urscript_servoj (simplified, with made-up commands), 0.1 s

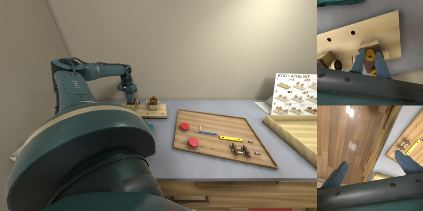R joints 126 22 -105 78 -57 96 -126, 479 -95 334, 0 0 -100, 0 100 0, 110. L joints 40 105 -60 71 107 -77 -4, 251 710 112, 0 0 -100, -48 88 0, 25. Torso joints 372. Base. Head 57 34. Camera 77 74 498, 45 69 -57, 84 -54 0
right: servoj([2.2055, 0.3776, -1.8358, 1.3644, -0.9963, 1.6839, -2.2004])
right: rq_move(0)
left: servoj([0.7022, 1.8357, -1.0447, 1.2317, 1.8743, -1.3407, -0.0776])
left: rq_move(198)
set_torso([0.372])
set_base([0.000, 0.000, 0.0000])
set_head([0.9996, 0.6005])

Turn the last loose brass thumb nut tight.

left: servoj([0.7322, 1.8320, -1.0616, 1.2326, 1.8615, -1.3479, -0.5633])
left: rq_move(254)
set_base([0.000, 0.000, -0.0002])
